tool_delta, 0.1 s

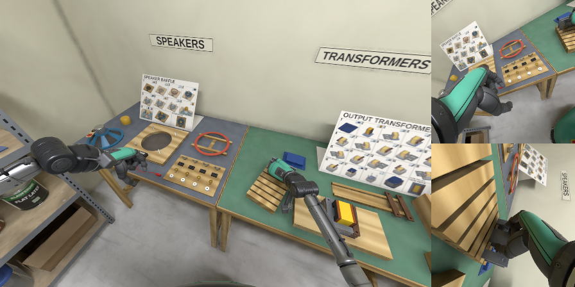R 293 587 456, 50 61 61, -77 0 63, 19, tips 16 22 124, 15 70 125, 6 43 64, -9 41 57, -21 40 52. L -245 420 308, 17 98 -4, -26 1 -97, 26, tips 15 -18 125, 15 -75 126, 6 -43 74, -10 -40 66, -22 -39 60. Base. Head 0 42. Camera 649, 0 68 74, 100 0 0

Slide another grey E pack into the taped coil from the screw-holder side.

R483498486500501501485t500519495i503481495m500501499r499501499l500501499 L500501500500500500499t500500500i500500500m500500500r500500500l500500500 B500500500
